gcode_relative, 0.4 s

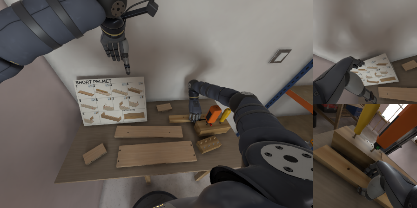R 451 -466 874, 0 0 -100, -95 30 0, 38, tips 17 20 124, 21 73 125, 4 73 125, -13 72 122, -28 68 109. L 549 -88 1295, 0 0 -100, -100 0 0, 96, tips 15 12 123, 21 -106 124, 4 -106 125, -13 -107 122, -28 -104 102. Base. Camera 124 -33 1502, 63 -28 -72, -41 -91 0

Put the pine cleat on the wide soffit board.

T1 G91 G1 X0.2 Y-0.2 Z28.1 A0.0 B0.0 C0.0 S23.2
T1 M100 (thumb) -2.9 -16.1 8.1
T1 M100 (index) 0.9 9.7 4.1
T1 M100 (middle) -0.1 4.8 2.3
T1 M100 (ring) 0.6 3.0 0.4
